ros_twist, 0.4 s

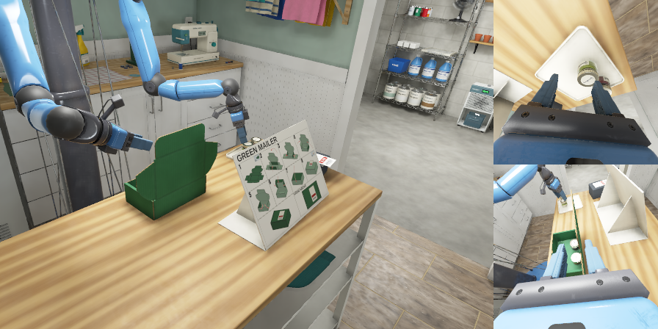R 589 -92 286, -6 87 -49, 100 6 -2, 36. L 470 472 101, 23 22 -95, -69 72 -1, 64. Base. Camera 1361 -560 711, -56 67 -48, 74 67 8

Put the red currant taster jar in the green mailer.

right_twist: {linear: {x: 0.000, y: 0.000, z: 0.000}, angular: {x: 0.00, y: 0.00, z: 0.00}}
right_gripper: {position: 0.036}
left_twist: {linear: {x: -0.027, y: 0.238, z: -0.011}, angular: {x: 0.05, y: -0.03, z: 0.52}}
left_gripper: {position: 0.064}
cmd_vel: {linear: {x: 0.000, y: 0.000}, angular: {z: 0.000}}
